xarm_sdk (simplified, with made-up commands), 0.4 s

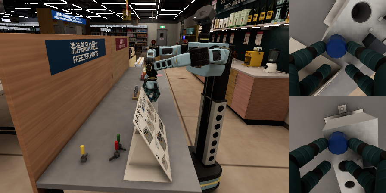R 449 -57 980, 0 0 -100, -87 50 0, 24, tips 19 -20 132, 19 21 131, -19 18 131, -19 -18 131. L 491 132 977, 0 0 -100, -95 -30 0, 24, tips 19 18 132, 19 -23 131, -19 -18 131, -19 19 131. Base. Camera 806 1121 1375, -25 -91 -34, -97 26 2
right.set_servo_cartesian([448.7, -57.3, 979.8, -179.9, 0.1, -119.8])
right.set_gripper_position(186)
right.move_thumb(18.7, -19.9, 131.5)
right.move_index(18.6, 20.8, 131.0)
right.move_middle(-18.6, 18.5, 130.6)
right.move_ring(-18.6, -17.9, 130.9)
left.set_servo_cartesian([491.1, 131.6, 977.3, -180.0, -0.1, -72.6])
left.set_gripper_position(186)
left.move_thumb(18.6, 18.0, 131.6)
left.move_index(18.6, -22.7, 131.1)
left.move_middle(-18.6, -17.7, 130.8)
left.move_ring(-18.6, 19.0, 130.6)
base.move(0.0, 0.0, 0.0)

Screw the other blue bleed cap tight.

right.set_servo_cartesian([449.1, -57.7, 979.3, -180.0, 0.0, -121.5])
right.set_gripper_position(198)
right.move_thumb(18.7, -19.7, 131.2)
right.move_index(18.6, 21.1, 130.9)
right.move_middle(-18.6, 13.0, 130.6)
right.move_ring(-18.6, -11.5, 130.9)
left.set_servo_cartesian([492.4, 131.8, 976.8, -180.1, -0.2, -74.3])
left.set_gripper_position(192)
left.move_thumb(18.6, 18.6, 130.5)
left.move_index(18.6, -23.1, 130.9)
left.move_middle(-18.6, -11.5, 130.8)
left.move_ring(-18.6, 12.8, 130.6)
base.move(0.0, 0.2, 0.0)
